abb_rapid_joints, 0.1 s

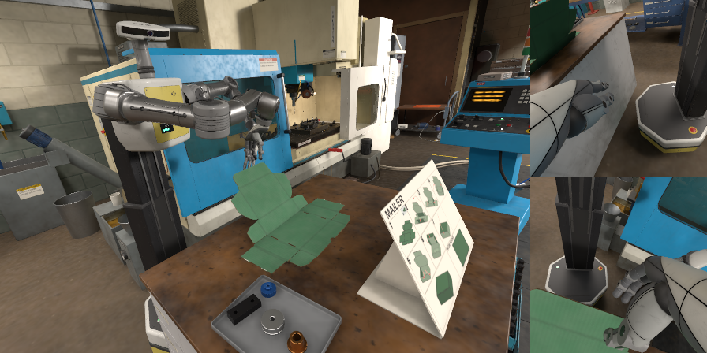R joints 78 20 -68 101 105 -91 -50, 465 74 1095, 11 -30 -95, -84 48 -25, 48, tips 13 19 134, 25 83 135, 6 83 135, -11 84 131. L joints 4 97 -52 125 115 -36 -62, 249 434 913, -31 0 -95, -32 94 10, 38, tips 30 -104 101, 28 -151 109, 5 -165 111, -19 -156 106. Torso joints 873. Base. Camera 867 -887 1404, -33 87 -36, 94 32 -9
T_ROB_R: MoveAbsJ [78.4,20.2,-67.9,101.2,104.9,-90.7,-50.0], vmax, fine, tool0;
T_ROB_R: g_MoveTo 48.1;
T_ROB_R: Set_thumb [13.4,18.8,133.9];
T_ROB_R: Set_index [24.7,83.1,135.1];
T_ROB_R: Set_middle [6.3,83.1,134.8];
T_ROB_R: Set_ring [-11.2,83.6,131.3];
T_ROB_L: MoveAbsJ [4.1,97.4,-52.3,124.9,115.3,-35.7,-61.9], vmax, fine, tool0;
T_ROB_L: g_MoveTo 37.9;
T_ROB_L: Set_thumb [30.4,-104.3,101.3];
T_ROB_L: Set_index [28.3,-151.5,109.1];
T_ROB_L: Set_middle [4.8,-165.2,110.6];
T_ROB_L: Set_ring [-18.7,-156.3,105.6];
Set_torso [873.2];
Set_base [0.0,0.0,0.0];

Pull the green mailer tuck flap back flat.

T_ROB_R: MoveAbsJ [76.5,20.1,-69.4,100.8,102.9,-89.9,-51.7], vmax, fine, tool0;
T_ROB_R: g_MoveTo 47.8;
T_ROB_R: Set_thumb [13.1,19.1,133.9];
T_ROB_R: Set_index [24.7,83.2,135.0];
T_ROB_R: Set_middle [6.5,83.4,134.8];
T_ROB_R: Set_ring [-11.2,83.5,131.3];
T_ROB_L: g_MoveTo 38.0;
T_ROB_L: Set_thumb [30.3,-104.2,101.4];
T_ROB_L: Set_index [28.7,-154.2,104.8];
T_ROB_L: Set_middle [4.8,-165.3,110.5];
Set_base [0.0,-0.2,0.0];
